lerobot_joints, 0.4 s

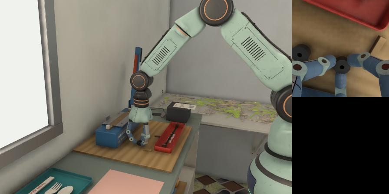R joints -1 30 103 -1 38 -79, 480 10 29, 1 -1 -100, 16 99 -1, 21, tips 0 -16 147, 17 10 146, -16 10 147. Torso joints 264. Base. Camera 171 836 456, 32 -91 -27, -94 -34 3
{"j1.pos": -1.4, "j2.pos": 29.9, "j3.pos": 103.3, "j4.pos": -1.2, "j5.pos": 37.8, "j6.pos": -78.7, "grip.pos": 15, "thumb_x.pos": 0.0, "thumb_y.pos": -15.9, "thumb_z.pos": 146.8, "index_x.pos": 17.3, "index_y.pos": 10.1, "index_z.pos": 146.2, "middle_x.pos": -16.3, "middle_y.pos": 9.9, "middle_z.pos": 146.7, "t1.pos": 263.8, "forward.pos": 0.0, "left.pos": 0.0, "turn_left.pos": 0.0}

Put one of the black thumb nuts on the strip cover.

{"j1.pos": -1.4, "j2.pos": 29.4, "j3.pos": 103.3, "j4.pos": -1.1, "j5.pos": 38.3, "j6.pos": -78.8, "grip.pos": 3, "thumb_x.pos": 0.0, "thumb_y.pos": -3.6, "thumb_z.pos": 140.3, "index_x.pos": 2.1, "index_y.pos": 1.5, "index_z.pos": 137.8, "middle_x.pos": -0.8, "middle_y.pos": 0.1, "middle_z.pos": 137.6, "t1.pos": 263.8, "forward.pos": 0.0, "left.pos": 0.2, "turn_left.pos": 0.0}
